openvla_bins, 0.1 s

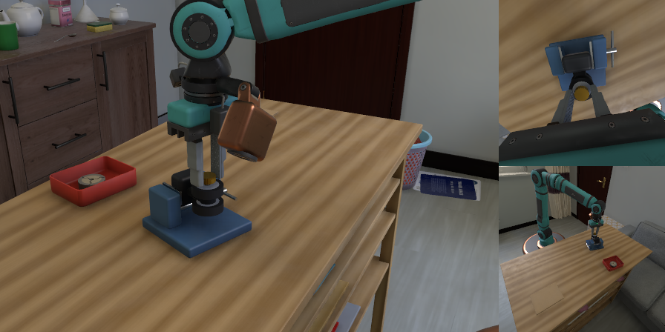R -65 12 849, -2 91 40, 68 -29 67, 32. Camera 1246, 1 -91 -40

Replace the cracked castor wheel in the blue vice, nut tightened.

128 128 128 128 127 128 0
